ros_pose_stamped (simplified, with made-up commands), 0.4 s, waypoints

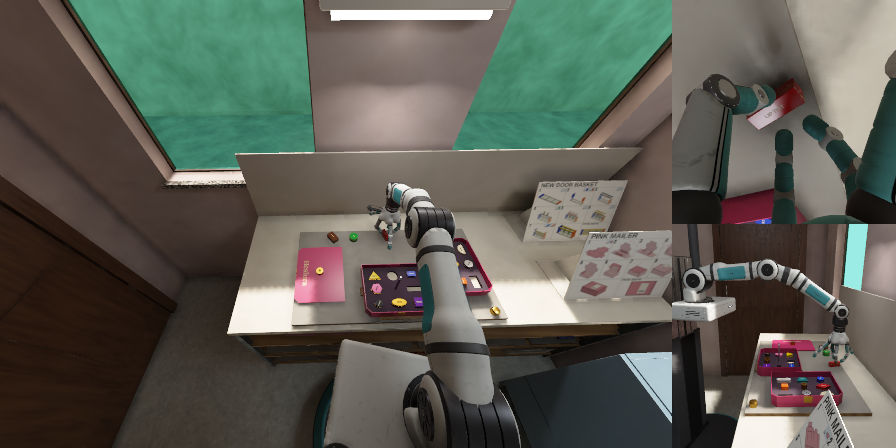R 765 97 58, 0 0 -100, 47 -88 -1, 35, tips 0 -26 146, 112 -36 130, 16 21 147, -14 20 147, -112 -36 130. Base. Camera 21 203 921, 64 13 -76, 20 -98 0
pose: {position: {x: 0.7654, y: 0.0967, z: 0.0579}, orientation: {x: -0.971, y: -0.240, z: 0.001, w: 0.002}}
gripper: {position: 0.0354}
thumb: {thumb_x: 0.0000, thumb_y: -0.0259, thumb_z: 0.1463}
index: {index_x: 0.1116, index_y: -0.0359, index_z: 0.1302}
middle: {middle_x: 0.0156, middle_y: 0.0212, middle_z: 0.1465}
ring: {ring_x: -0.0145, ring_y: 0.0202, ring_z: 0.1468}
little: {little_x: -0.1117, little_y: -0.0362, little_z: 0.1298}
base: {forward: 0.0000, left: 0.0000, turn_left: 0.000}

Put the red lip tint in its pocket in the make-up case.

pose: {position: {x: 0.7647, y: 0.0968, z: 0.0407}, orientation: {x: -0.971, y: -0.240, z: 0.000, w: 0.002}}
gripper: {position: 0.0308}
thumb: {thumb_x: 0.0000, thumb_y: -0.0239, thumb_z: 0.1460}
index: {index_x: 0.1082, index_y: -0.0349, index_z: 0.1326}
middle: {middle_x: 0.0146, middle_y: 0.0202, middle_z: 0.1465}
ring: {ring_x: -0.0132, ring_y: 0.0179, ring_z: 0.1456}
little: {little_x: -0.1083, little_y: -0.0352, little_z: 0.1323}
base: {forward: 0.0001, left: -0.0005, turn_left: 0.000}
